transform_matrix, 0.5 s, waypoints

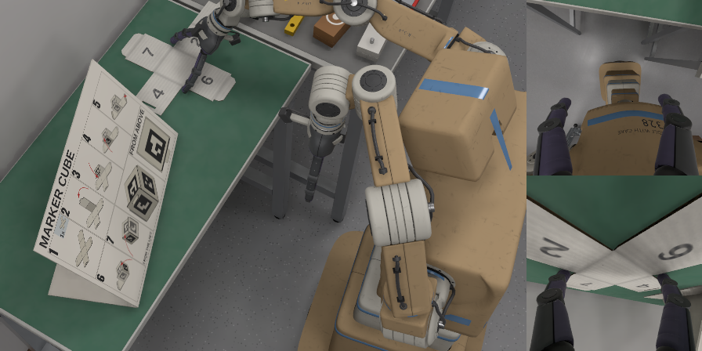R 706 -217 875, 54 35 -77, -55 83 0, 126, tips 0 -75 146, 0 74 147. L 277 61 1125, 0 0 -100, 0 -100 0, 126, tips 0 75 146, 0 -74 147. Base. Camera 148 745 2398, 16 -43 -89, -94 -34 0
right matrix: -0.639 -0.550 0.537 0.706 -0.421 0.835 0.354 -0.217 -0.643 0.000 -0.766 0.875; gripper: 0.126; thumb: 0.000 -0.075 0.146; index: 0.000 0.074 0.147
left matrix: 1.000 0.000 -0.002 0.277 0.000 -1.000 0.002 0.061 -0.002 -0.002 -1.000 1.125; gripper: 0.126; thumb: 0.000 0.075 0.146; index: 0.000 -0.074 0.147
base: 0.000 0.000 0.000

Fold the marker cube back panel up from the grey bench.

right matrix: -0.640 -0.550 0.536 0.696 -0.421 0.835 0.354 -0.216 -0.643 0.001 -0.766 0.873; gripper: 0.104; thumb: 0.000 -0.063 0.149; index: 0.000 0.056 0.151
left matrix: 1.000 0.000 -0.001 0.277 0.000 -1.000 0.001 0.061 -0.001 -0.001 -1.000 1.125
